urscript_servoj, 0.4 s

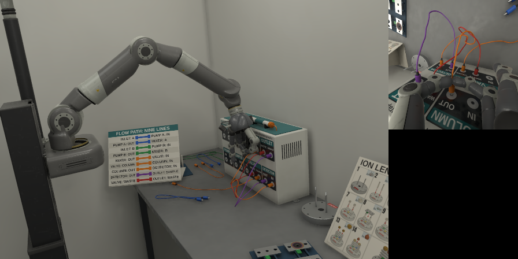R joints 11 50 6 77 -47 57 -97, 738 -175 199, 9 -34 -94, -6 94 -34, 0, tips 0 -13 158, 30 98 175, 0 8 160, -30 97 175. Torso joints 960. Base. Camera 2 -1414 689, 36 90 -25, 91 -40 -11
servoj([0.1884, 0.8756, 0.1017, 1.3473, -0.8171, 1.0034, -1.6892])
rq_move(255)
set_thumb([0.000, -0.013, 0.158])
set_index([0.030, 0.098, 0.175])
set_middle([0.000, 0.008, 0.160])
set_ring([-0.030, 0.097, 0.175])
set_torso([0.960])
set_base([0.000, 0.000, 0.0000])

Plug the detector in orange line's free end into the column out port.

servoj([0.2075, 0.8044, 0.1144, 1.4737, -0.8138, 0.8177, -1.6084])
set_thumb([0.000, -0.006, 0.154])
set_index([0.030, 0.095, 0.176])
set_middle([0.000, -0.004, 0.153])
set_ring([-0.030, 0.095, 0.176])
set_base([0.000, 0.000, 0.0007])
